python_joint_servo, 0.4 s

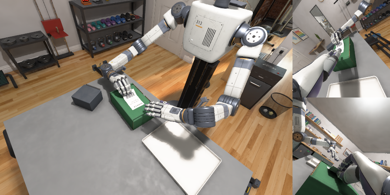R joints 39 28 -35 61 -42 73 84, 593 -100 105, 8 85 -53, 5 52 85, 0, tips 15 40 123, 21 51 125, 4 52 124, -12 48 121, -27 50 109. L joints 33 17 -8 87 -112 95 127, 567 139 92, 0 -23 -97, -24 94 -23, 30, tips 55 -104 75, 27 -143 97, 4 -153 102, -17 -145 97, -40 -123 85. Torso joints 706. Base. Camera 930 329 655, -51 -45 -73, -72 69 8
right.servo_j([0.676, 0.491, -0.612, 1.058, -0.729, 1.274, 1.465])
right.gripper.move(0.000)
right.move_thumb(0.015, 0.040, 0.123)
right.move_index(0.021, 0.051, 0.125)
right.move_middle(0.004, 0.052, 0.124)
right.move_ring(-0.012, 0.048, 0.121)
right.move_little(-0.027, 0.050, 0.109)
left.servo_j([0.582, 0.289, -0.141, 1.520, -1.962, 1.652, 2.215])
left.gripper.move(0.030)
left.move_thumb(0.055, -0.104, 0.075)
left.move_index(0.027, -0.143, 0.097)
left.move_middle(0.004, -0.153, 0.102)
left.move_ring(-0.017, -0.145, 0.097)
left.move_little(-0.040, -0.123, 0.085)
torso.move(0.706)
base.move(0.000, 0.000, 0.000)

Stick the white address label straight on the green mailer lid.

right.servo_j([0.676, 0.491, -0.613, 1.056, -0.729, 1.274, 1.466])
right.move_thumb(0.016, 0.047, 0.121)
right.move_index(0.020, 0.045, 0.123)
right.move_middle(0.004, 0.049, 0.123)
right.move_ring(-0.012, 0.047, 0.121)
left.servo_j([0.577, 0.271, -0.159, 1.525, -1.980, 1.634, 2.226])
left.move_thumb(0.056, -0.104, 0.074)
left.move_index(0.027, -0.144, 0.097)
